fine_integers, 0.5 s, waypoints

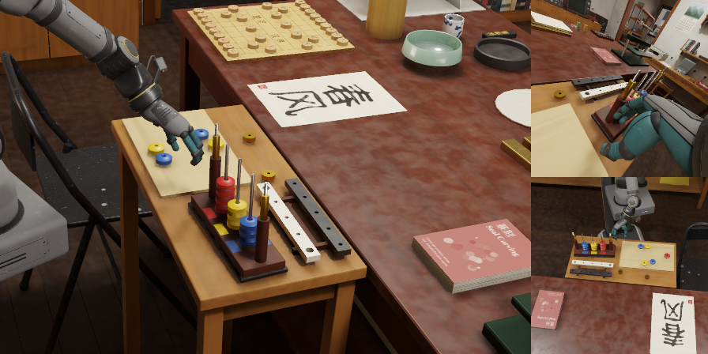R 418 -118 102, 32 2 -95, 6 -100 0, 44, tips 12 11 104, 20 67 106, 5 68 105. Base. Camera -472 -1236 944, 60 60 -53, 74 -67 6
41803,-11781,10186,-30883,-945,-5151,4363,1244,1108,10441,2030,6689,10576,534,6774,10538,0,0,0

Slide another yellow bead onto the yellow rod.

56313,-2229,5785,-29904,-5465,-5067,4400,1252,1083,10440,2029,6710,10577,532,6787,10538,3,21,0
